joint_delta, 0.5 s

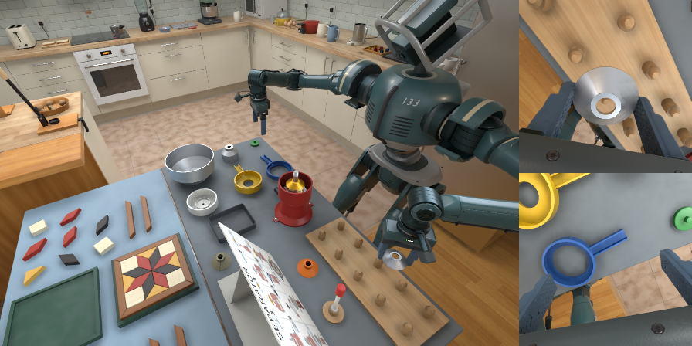R joints 47 71 -31 108 82 -110 40, 400 -402 211, 1 0 -100, -20 -98 0, 110. L joints 90 75 -98 122 -94 83 -87, 368 314 137, 1 0 -100, 71 -71 1, 63. Torso joints 365. Base. Camera 863 500 779, -35 -69 -64, -88 48 -4

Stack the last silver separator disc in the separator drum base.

R504499501499502496500500 L552285522475561536686490 T498 B500500500
